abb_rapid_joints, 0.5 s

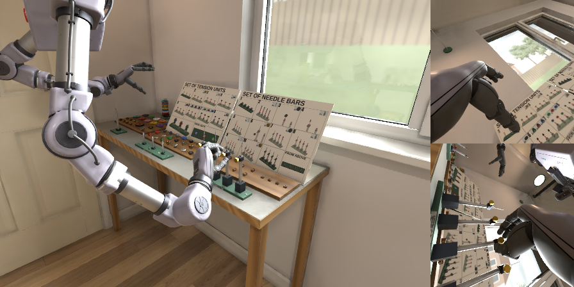R joints -20 22 66 -25 83 -19, 352 -313 124, 96 26 0, -21 76 61, 20, tips 15 29 124, 22 64 125, 5 64 126, -11 40 66, -27 38 59. L joints -58 15 135 1 29 -1, 289 257 298, 92 -15 -37, -34 20 -92, 96, tips 15 12 123, 26 -105 124, 5 -106 125, -16 -106 122, -40 -102 103. Torso joints 621. Base. Camera -16 -919 434, 46 81 -35, 87 -49 1
T_ROB_R: MoveAbsJ [-19.9,21.9,65.7,-24.6,83.1,-19.0], vmax, fine, tool0;
T_ROB_R: g_MoveTo 19.7;
T_ROB_R: Set_thumb [15.0,29.4,123.9];
T_ROB_R: Set_index [22.0,64.1,125.1];
T_ROB_R: Set_middle [5.0,63.9,125.5];
T_ROB_R: Set_ring [-11.3,39.9,65.7];
T_ROB_R: Set_little [-27.1,37.8,59.4];
T_ROB_L: MoveAbsJ [-57.6,14.7,134.9,0.5,28.5,-0.5], vmax, fine, tool0;
T_ROB_L: g_MoveTo 96.0;
T_ROB_L: Set_thumb [15.0,12.0,123.1];
T_ROB_L: Set_index [25.9,-105.5,124.4];
T_ROB_L: Set_middle [5.0,-106.2,125.3];
T_ROB_L: Set_ring [-16.1,-106.3,121.7];
T_ROB_L: Set_little [-39.7,-102.0,103.2];
Set_torso [621.3];
Set_base [0.0,0.0,0.0];

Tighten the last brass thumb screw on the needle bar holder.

T_ROB_R: MoveAbsJ [-33.2,35.4,89.4,-44.1,49.3,-53.4], vmax, fine, tool0;
T_ROB_R: g_MoveTo 19.8;
T_ROB_R: Set_thumb [15.0,29.1,124.0];
T_ROB_R: Set_index [21.8,64.0,125.1];
T_ROB_R: Set_middle [5.0,64.0,125.5];
T_ROB_R: Set_ring [-11.3,39.9,65.8];
T_ROB_R: Set_little [-27.4,37.8,58.9];
T_ROB_L: MoveAbsJ [-57.6,14.6,135.0,0.6,28.5,-0.6], vmax, fine, tool0;
T_ROB_L: Set_thumb [15.0,11.9,123.1];
T_ROB_L: Set_index [25.9,-105.4,124.4];
